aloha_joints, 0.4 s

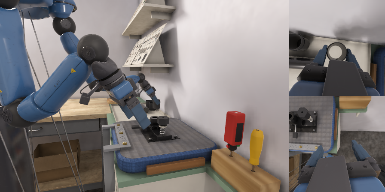R joints 19 2 129 23 -106 -34, 482 -265 220, 47 23 -85, 44 -90 0, 94. L joints 30 20 82 12 -69 -20, 619 482 110, 56 11 -82, 19 -98 0, 61. Torso joints 804. Base. Camera 491 -733 368, 3 98 -17, 100 -3 1
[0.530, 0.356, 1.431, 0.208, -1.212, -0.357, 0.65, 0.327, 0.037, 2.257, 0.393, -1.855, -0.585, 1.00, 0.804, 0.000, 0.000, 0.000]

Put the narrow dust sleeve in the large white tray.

[0.623, 0.469, 1.182, 0.248, -1.084, -0.440, 0.55, 0.328, 0.037, 2.257, 0.394, -1.856, -0.585, 1.00, 0.804, 0.000, 0.000, 0.000]
